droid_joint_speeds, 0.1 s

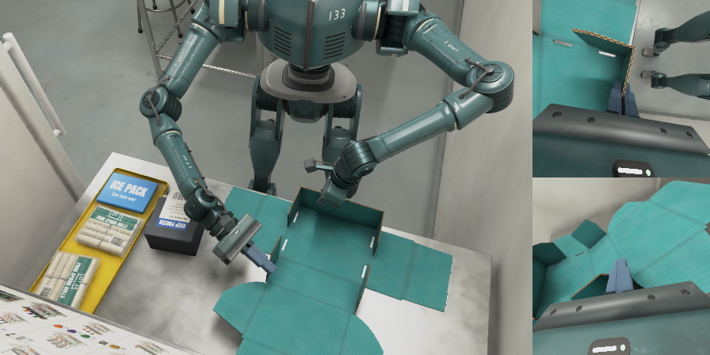R joints 60 27 -70 66 -62 29 -61, 645 -24 87, 45 81 -37, 88 -48 0, 0. L joints 99 34 -117 102 -72 55 -44, 429 80 63, -9 -30 -95, -98 22 2, 2. Torso joints 444. Base. Camera 1072 44 1005, -59 -10 -80, -15 99 -1

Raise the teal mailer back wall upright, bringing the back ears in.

[-0.40, -0.04, 0.61, 0.01, 0.49, 0.58, -0.94, 1.00, 0.00, 0.00, 0.00, -0.01, 0.00, 0.00, -0.01, 0.99, 0.000, 0.000, 0.000, 0.00]
